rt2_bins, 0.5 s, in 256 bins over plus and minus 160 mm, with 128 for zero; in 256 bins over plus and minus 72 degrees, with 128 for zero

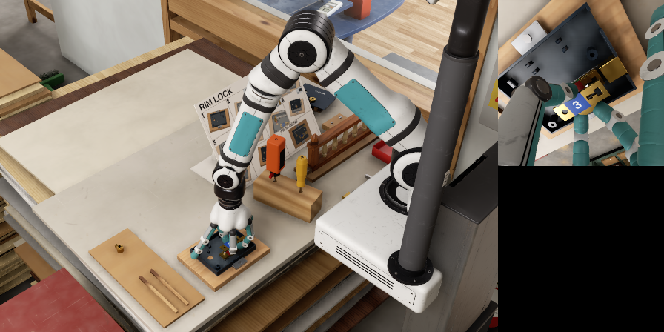R 429 218 61, 1 0 -100, -100 2 -1, 25, tips 0 -19 146, 100 -32 140, 13 18 147, -11 16 146, -100 -32 140. Base. Camera -429 1006 1303, 54 -54 -64, -71 -71 0

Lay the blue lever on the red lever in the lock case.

0 128 128 113 126 129 127 240 128 128 128 128 128 128 128 128 128 128 128 128 128 128 128 128 128 128
